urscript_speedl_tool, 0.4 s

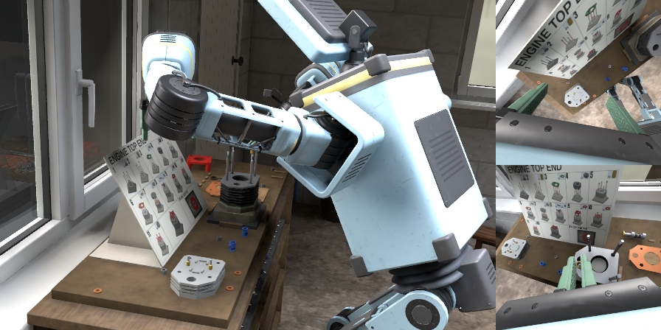R 44 407 1517, -69 70 -17, -24 0 97, 10. L -166 324 1265, 1 100 0, 92 -1 40, 110. Base. Camera 665, 2 29 96, 100 -7 0

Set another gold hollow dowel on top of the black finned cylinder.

speedl(in_tool([-0.015, 0.000, 0.016, 0.00, 0.00, 0.00]), a=5) # right
rq_move(255) # right
speedl(in_tool([0.000, 0.000, 0.000, 0.00, 0.00, 0.00]), a=5) # left
rq_move(0) # left
set_base([0.000, 0.000, 0.000])
